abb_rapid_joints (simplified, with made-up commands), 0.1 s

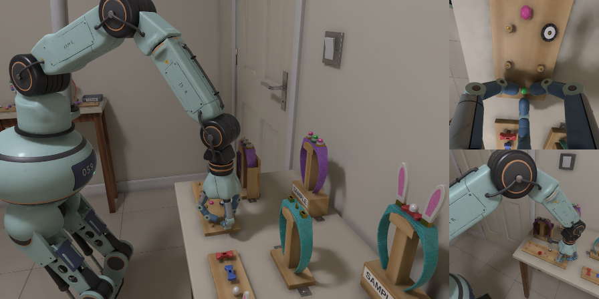R joints 20 52 83 5 37 -18, 523 -202 20, 1 0 -100, 99 -11 1, 20, tips 0 -18 133, 16 9 132, -16 9 133. Torso joints 279. Base. Camera 596 -917 526, -8 92 -39, 100 9 -1
MoveAbsJ [20.1,52.2,83.1,4.6,37.2,-17.5], v10, fine, tool0;
g_MoveTo 20.2;
Set_thumb [0.0,-17.9,132.7];
Set_index [15.6,9.2,132.4];
Set_middle [-15.8,9.1,132.8];
Set_torso [278.8];
Set_base [0.0,0.0,0.0];

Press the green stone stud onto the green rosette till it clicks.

MoveAbsJ [20.1,52.8,82.9,4.7,36.7,-17.6], v50, fine, tool0;
Set_thumb [0.0,-17.8,132.2];
Set_index [15.1,9.5,132.5];
Set_middle [-15.4,9.5,132.2];
